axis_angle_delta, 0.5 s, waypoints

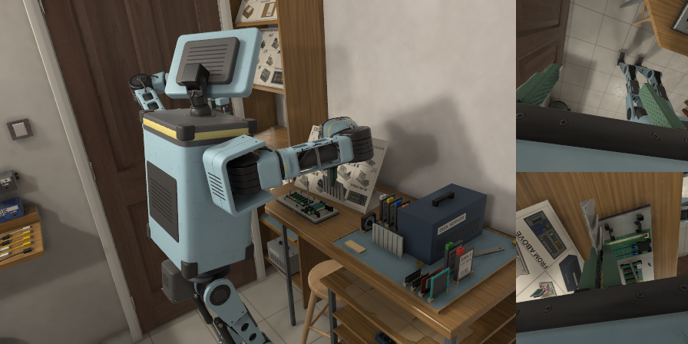R 487 -96 145, 0 0 -100, -99 13 0, 5. L 312 410 348, 0 0 -100, 0 -100 0, 110. Base. Camera -476 -1079 791, 50 78 -39, 81 -57 -12

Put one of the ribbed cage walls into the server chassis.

right position: 0.4 14.1 -1.5; rotation: 0.10 0.07 0.99 2.5; gripper: 0.0
left position: 0.0 0.0 0.0; rotation: -0.99 -0.12 -0.02 0.1
base: 0.0 0.0 0.0
